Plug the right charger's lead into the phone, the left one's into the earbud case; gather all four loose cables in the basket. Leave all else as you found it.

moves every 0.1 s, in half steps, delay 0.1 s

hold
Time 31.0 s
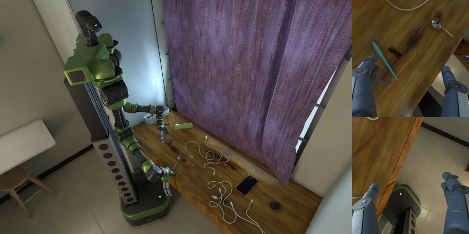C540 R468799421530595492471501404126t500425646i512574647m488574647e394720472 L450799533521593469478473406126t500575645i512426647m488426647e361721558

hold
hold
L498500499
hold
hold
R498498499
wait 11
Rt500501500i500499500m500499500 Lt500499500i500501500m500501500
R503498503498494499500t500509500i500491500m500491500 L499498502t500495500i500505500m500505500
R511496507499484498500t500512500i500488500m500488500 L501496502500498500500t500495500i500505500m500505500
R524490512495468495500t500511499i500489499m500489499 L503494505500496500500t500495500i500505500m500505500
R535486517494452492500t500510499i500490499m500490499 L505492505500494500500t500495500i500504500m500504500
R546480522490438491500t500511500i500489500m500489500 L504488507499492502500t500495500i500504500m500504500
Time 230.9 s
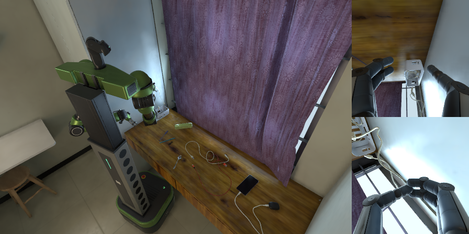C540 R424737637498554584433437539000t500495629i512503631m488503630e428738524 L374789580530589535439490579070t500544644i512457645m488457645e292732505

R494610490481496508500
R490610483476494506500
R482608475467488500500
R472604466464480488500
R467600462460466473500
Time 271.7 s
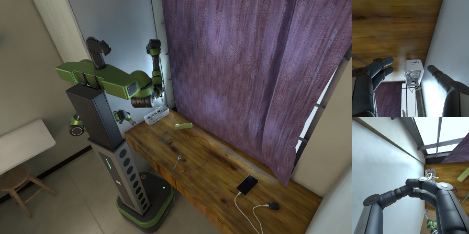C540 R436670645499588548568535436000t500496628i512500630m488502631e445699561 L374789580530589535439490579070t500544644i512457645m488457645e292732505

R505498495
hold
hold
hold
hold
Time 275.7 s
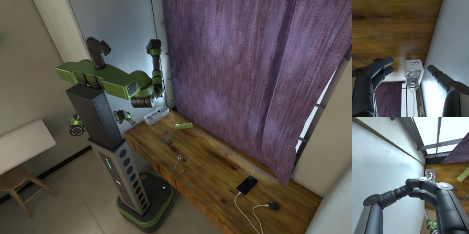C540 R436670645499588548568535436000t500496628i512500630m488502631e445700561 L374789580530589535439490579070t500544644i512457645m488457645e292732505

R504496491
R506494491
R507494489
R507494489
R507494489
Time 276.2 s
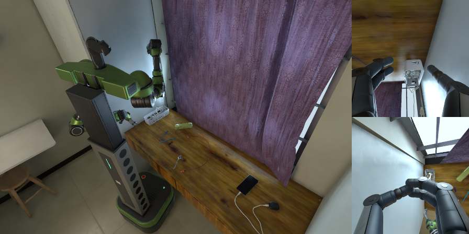C540 R437669644499588548568535436000t500496628i512500630m488502631e446700561 L374789580530589535439490579070t500544644i512457645m488457645e292732505

R507494489
R506494491
R506494491
R507494489
R507494489
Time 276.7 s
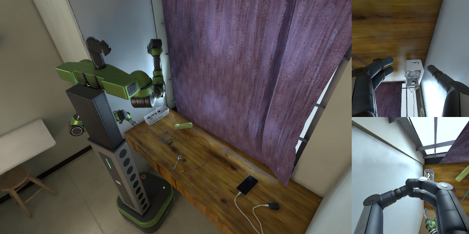C540 R438668643499588548568535436000t500496628i512500630m488502631e446699561 L374789580530589535439490579070t500544644i512457645m488457645e292732505

R507496489
R507502489
R504512491
R504532491
R504556493498500499500
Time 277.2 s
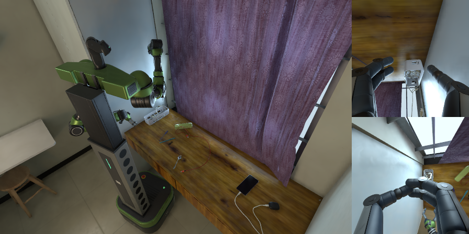C540 R439669642499588548568535436000t500496628i512500630m488501631e447700560 L374789580530589535439490579070t500544644i512457645m488457645e292732505

R502582494496500499500
R499600496492498500500
R490606489488496499500
R478606480485494496500
R463598469487486493500
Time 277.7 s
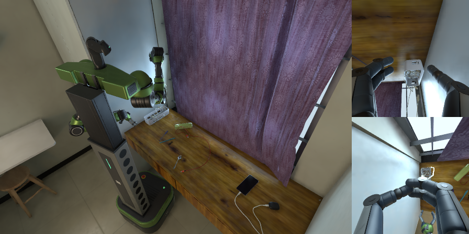C540 R439687641499590543569532435000t500496628i512500630m488502631e447710554 L374789580530589535439490579070t500544644i512457645m488457645e292732505

R451592460495478488500
R442584454502462478500
R440582451507446467500
R440578451512430454500
R442576452518420447500
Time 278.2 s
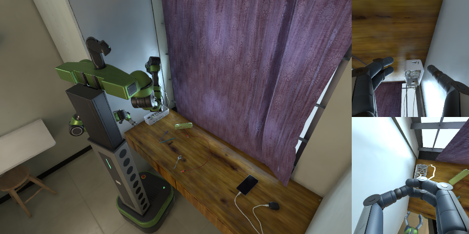C540 R428706633503591542586519453000t500496628i512500630m488501631e441722545 L374789580530589535439490579070t500544644i512457645m488457645e292732505

R442574452525414445500
R444572452531414446500
R446570453537416448500
R448570453540418449500
R448572453541420447500
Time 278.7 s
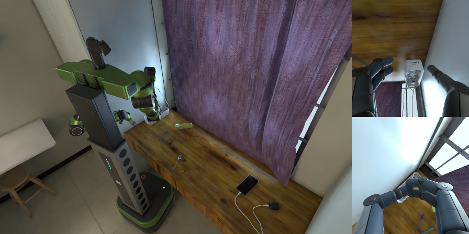C540 R417721624506578563598484511000t500496628i512500630m488501631e435734531 L374789580530589535439490579070t500544644i512457645m488457645e292732505

R448572453540422442500
R450574454539424440500
R455572457537426437500
R467574462534430434500
R477574469532432434500
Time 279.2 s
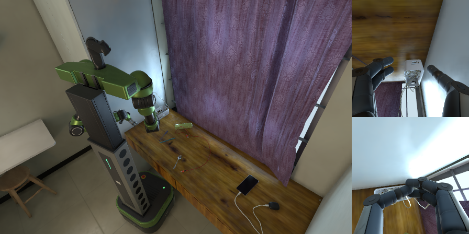C540 R406736616494557582565440547000t500497628i512500630m488501630e433745512 L374789580530589535439490579070t500544644i512457645m488457645e293732505

R492574477528432435500
R501574482524432434500
R511574489520434431500t500511492
R517574492515436427500
R519572499507436425500
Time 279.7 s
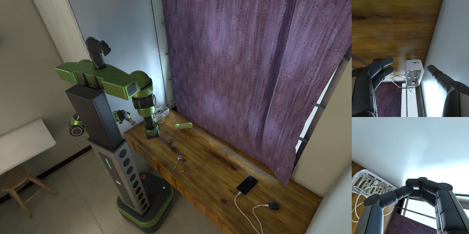C540 R405751612478548585504413550000t500497628i512500630m488500630e434749500 L374789580530589535439490579070t500544644i512457645m488457645e292732505

R520568503499436425500t500498502i500504501m500504501
R520566511487434422500
R520564518479434422500m500503500
R517562523473434421500
R514556524472436426500t500501499i500499499m500499499
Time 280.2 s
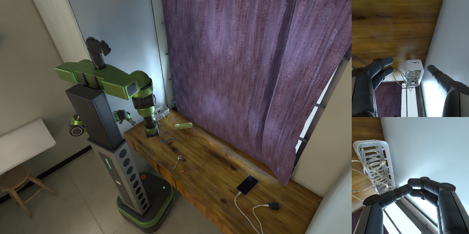C540 R409766614471566569438432539000t500496629i512504631m488504631e433748503 L374789580530589535439489579070t500544644i512457645m488457645e292732505

R510538515479454447500t500500499i500499499
R507520506487474470500
hold
hold
Rt500501500
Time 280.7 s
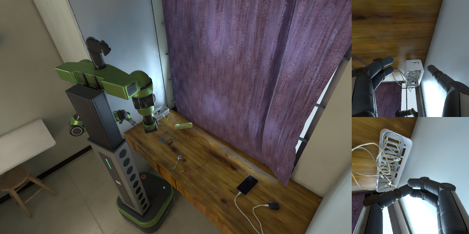C540 R411773617477581553413458526000t500495629i512504630m488504631e429745512 L374789580530589535439490579070t500544644i512457645m488457645e292732505

R501498498
hold
hold
R500498500
hold
R500498500
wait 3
R502502499499496498500
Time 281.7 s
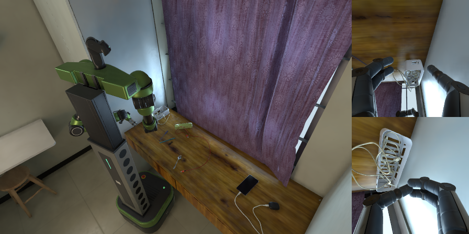C540 R411773617477581553413458527000t500496629i512504630m488504631e429745512 L374789580530589535439490579070t500544644i512457645m488457645e292732505

R503518505492474477500
R505538512483450454500
R502550515476436442500
R502552515476434442500
R501540511479446453500
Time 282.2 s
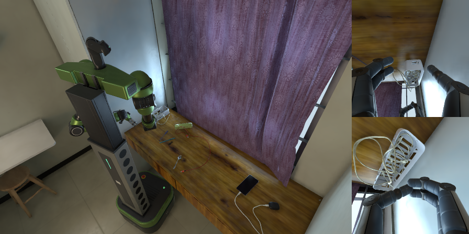C540 R411779619485590540402482505000t500496629i512504630m488504631e427743516 L374789580530589535439489579070t500544644i512457645m488457645e292732505

R502528507486460467500
hold
R502504499496490493500
R501500498
hold
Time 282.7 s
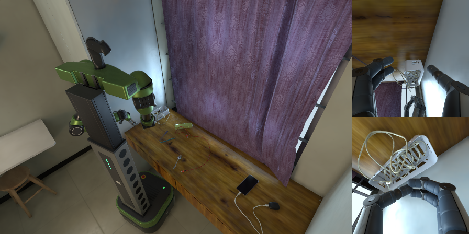C540 R412784620494596529401499483000t500496629i512504630m488504631e424741519 L374789580530589535439489579070t500544644i512457645m488457645e292732505

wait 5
Rt500499500i500501500
hold
Ri500500499
Rt500501500i500499500
Ri500499500
hold
hold
hold
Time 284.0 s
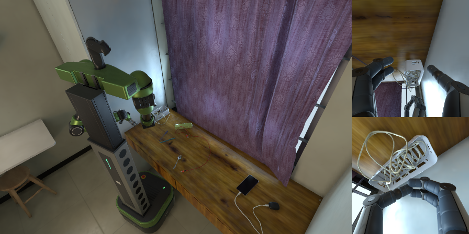C540 R412784620495596529401499483000t500496629i512504630m488504631e424740520 L374789580530589535439490579070t500544644i512457645m488457645e292732505

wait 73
R511500490500506500500
R525502484499512502500t500496500i500503500m500504500
R551508470497524503500t500487501i500513501m500513501
R573514457492536506500t500481501i500515500m500519500
R595524446490548508500t500482500i500518500m500518500
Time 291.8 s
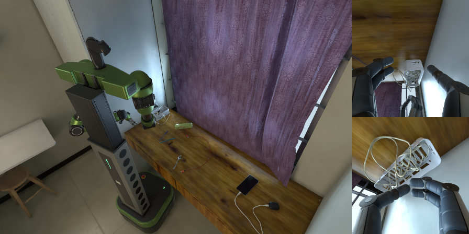C540 R416785618496596528400498491006t500488630i512511631m488511631e425741519 L374789580530589535439490579070t500544644i512457645m488457645e292732505

R607536441485558509500
R605556447481566509500i500508500
R596574457477570510500t500498500
R578588471473566509500
R560588483473558507500
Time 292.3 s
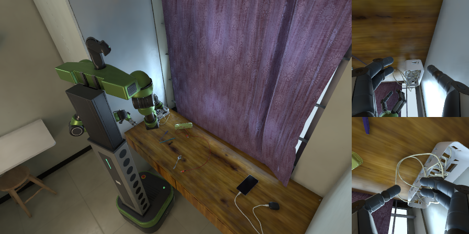C540 R437796607499598518406493535035t500473629i512526631m488526631e432743517 L374789580530589535439489579070t500544644i512457645m488457645e292732505

R542572490480544505500
R527550493485532502500
R514526493
R507510496
hold
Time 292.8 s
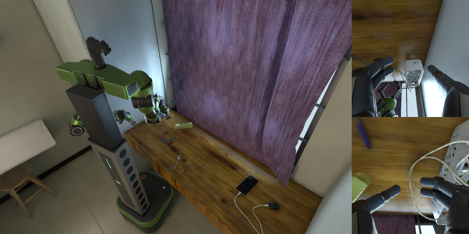C540 R444808605499600505419496559036t500473629i512526631m488526631e435737528 L374789580530589535439490579070t500544644i512457645m488457645e292732505

R501500498
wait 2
R499508496
R497522495501502502500
R494542492501504502500
R492556492501506502500
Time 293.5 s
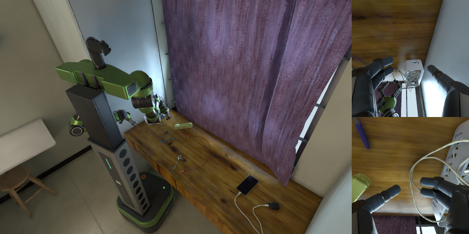C540 R444810605499600505419496559036t500473629i512526631m488526631e435737528 L374789580530589535439490579070t500544644i512457645m488457645e292732505

R492560492
R493556494
R495542495
R497528495
hold
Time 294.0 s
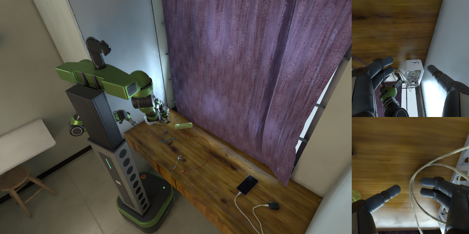C540 R442822604498600506421495561036t500473629i512526631m488526631e435735531 L374789580530589535439490579070t500544644i512457645m488457645e292732505

hold
hold
hold
Rt500505500i500495500m500495500
hold
Rt500505500i500495500m500495500
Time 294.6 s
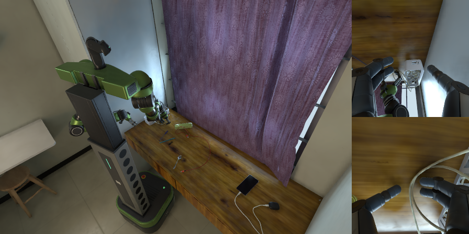C540 R442823604498600506421495561031t500475629i512524631m488524631e435734532 L374789580530589535439490579070t500544644i512457645m488457645e292732505

Rt500505500i500495500m500495500
Rt500505500i500495500m500495500
Rt500505500i500495500m500495500
Rt500505500i500495500m500495500
Rt500505500i500495500m500495500
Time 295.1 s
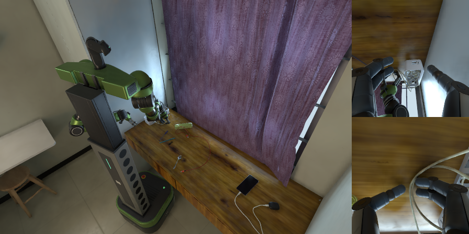C540 R442823604498600506421495561016t500483629i512517631m488516631e435734532 L374789580530589535439490579070t500544644i512457645m488457645e292732505

Rt500505500i500495500m500495500
Rt500505500i500495500m500495500
Rt500505500i500495500m500495500
Rt500505500i500495500m500494500
Rt500505500i500494500m500494500
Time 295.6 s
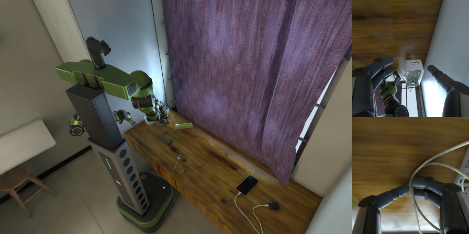C540 R442823604498600506421495561002t500490630i512510631m488509631e435734532 L374789580530589535439490579070t500544644i512457645m488457645e292732505

Rt500506499i500494499m500494499
Rt500501499i500493499m500493499
Ri500493498m500498498
Rt500506497i500496497m500496497
Rt500512493i500494495m500493495
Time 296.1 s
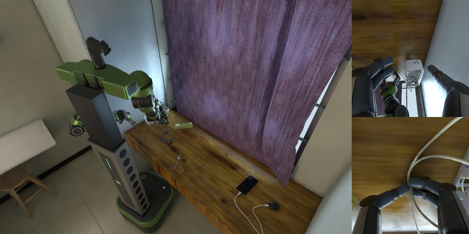C540 R442823604498600506421495561000t500490631i512505632m488506632e435734532 L374789580530589535439490579070t500544644i512457645m488457645e292732505

Rt500516490i500491493m500489493
Rt500515489i500490493m500488492
hold
Rt500512491m500490494
hold
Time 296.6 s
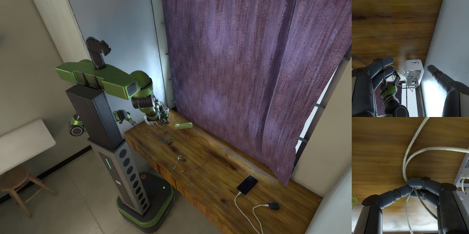C540 R442823604498600506421495561000t500495628i512505630m488504630e435734532 L374789580530589535439490579070t500544644i512457645m488457645e292732505

hold
hold
hold
hold
R501490498
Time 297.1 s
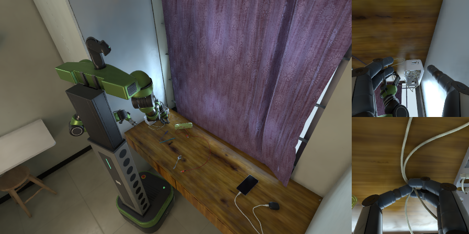C540 R442823604498600506421495561000t500495628i512505630m488504630e435734532 L374789580530589535439490579070t500544644i512457645m488457645e292732505

R501478498
R500458500504500501500
R499438504510500501500
R497420510519500499500
R494404515525498498500
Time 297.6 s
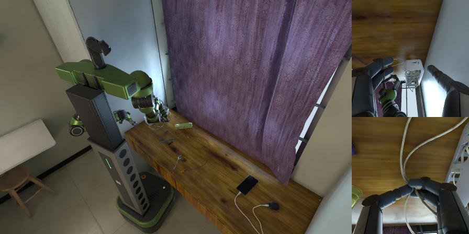C540 R442816605498600509421493561000t500495628i512505630m488504630e435737528 L374789580530589535439490579070t500544644i512457645m488457645e292732505

R492396521534498497500
R491394525538498498500
R490396530540498496500
R486398538540498498500
R484400545535498499500
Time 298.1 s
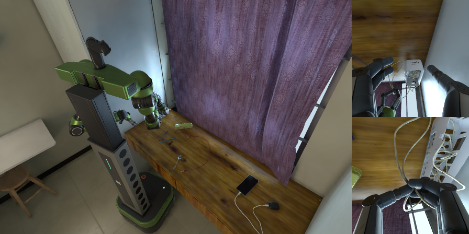C540 R440795611500594533420480556000t500495628i512505630m488504630e435743517 L374789580530589535439490579070t500544644i512457645m488457645e292732505

R482404551533498500500
R480408559529500501500
R477412562524500502500
R476418568520500503500
R473426571515500504500
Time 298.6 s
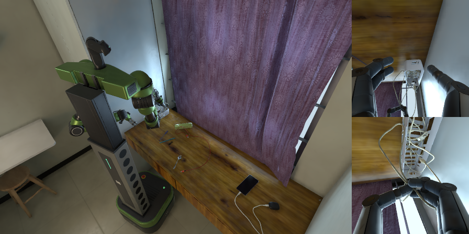C540 R436776623499586552420469551000t500495628i512505630m488504630e433742519 L374789580530589535439490579070t500544644i512457645m488457645e292732505

R473438570
R475450564
R481464549502498501500
R487474532
R494484515
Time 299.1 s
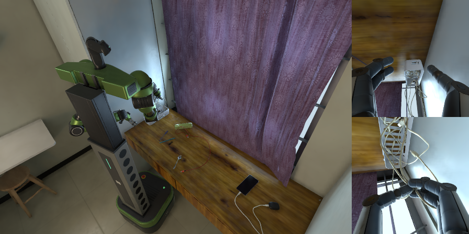C540 R431765637498583556420465549000t500495628i512505630m488503630e431735530 L374789580530589535439490579070t500544644i512457645m488457645e292732505

hold
hold
R501498498
hold
hold
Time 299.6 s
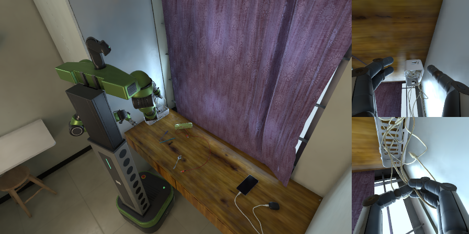C540 R431764638497583556420465548000t500495628i512505630m488503630e430733533 L374789580530589535439490579070t500544644i512457645m488457645e292732505

hold
hold
hold
hold
R499498489502500501500
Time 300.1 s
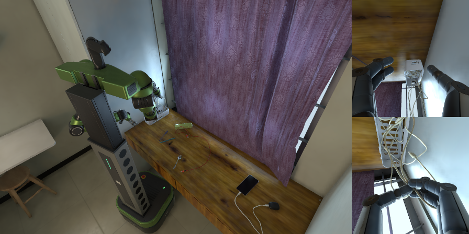C540 R431764638497583556420465548000t500495628i512505630m488503630e430733533 L374789580530589535439490579070t500544644i512457645m488457645e292732505

R496500482504500501500
R490500466508500502500
R484502452511500505500
R477508440513500506500
R472520435513500506500
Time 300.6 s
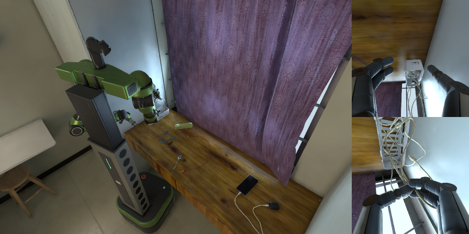C540 R429764633496580560420461546000t500495628i512505630m488503630e430737528 L374789580530589535439490579070t500544644i512457645m488457645e292732505

R470534440507498504500
R469548453503498505500
R471560470493498502500
R478570488485500502500
R488574507478498498500
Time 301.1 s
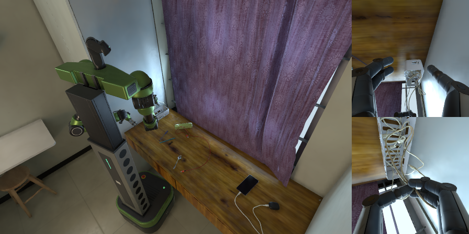C540 R423773623494579562421458545000t500495628i512505630m488503630e430743516 L374789580530589535439490579070t500544644i512457645m488457645e292732505

R498574522476498498500
R510572534479496494500
R519570538483496493500
R523560537489496493500
R522548533495496495500
